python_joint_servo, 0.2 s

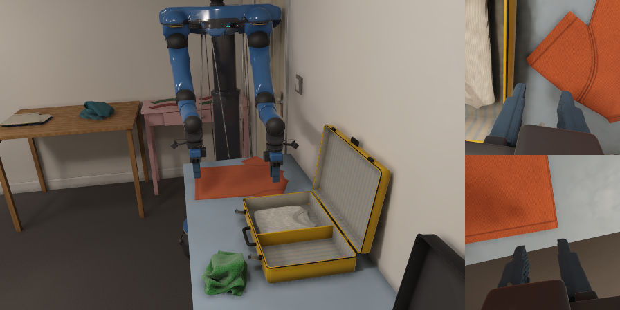R joints -20 44 48 0 -92 -84, 644 -15 121, 0 0 -100, 97 23 0, 35. L joints 10 41 54 0 -95 -87, 657 322 121, 0 0 -100, -97 -23 0, 39. Torso joints 719. Base. Camera 2055 364 831, -91 -14 -40, -14 99 -4
right.servo_j([-0.341, 0.773, 0.838, 0.000, -1.611, -1.459])
right.gripper.move(0.035)
left.servo_j([0.182, 0.719, 0.936, 0.002, -1.655, -1.524])
left.gripper.move(0.039)
torso.move(0.719)
base.move(0.000, 0.000, 0.000)

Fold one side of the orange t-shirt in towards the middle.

right.servo_j([-0.342, 0.771, 0.859, 0.000, -1.631, -1.458])
left.servo_j([0.183, 0.721, 0.950, 0.002, -1.670, -1.525])
torso.move(0.693)
